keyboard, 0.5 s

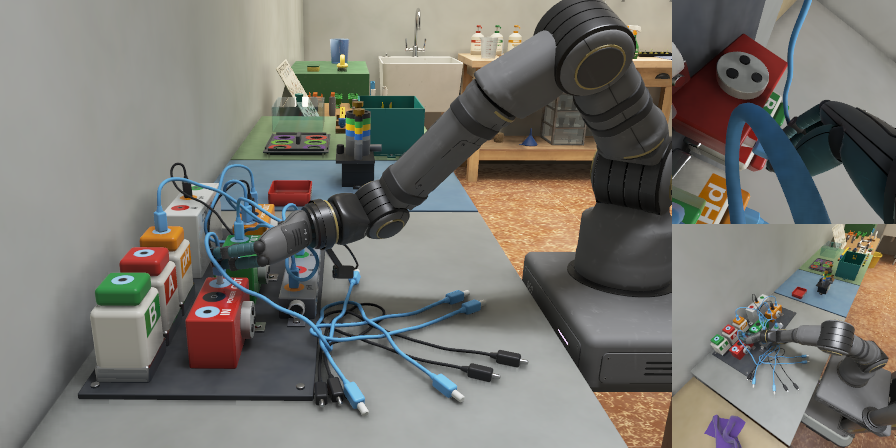R -144 303 742, -95 23 22, -26 -14 -96, 7, tips 10 27 105, 19 48 105, 4 46 106. Base. Camera 415, 0 33 94, 100 0 0

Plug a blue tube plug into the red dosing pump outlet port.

> d1 f1 x7 thumb 0 5 -2 index 0 -2 -1
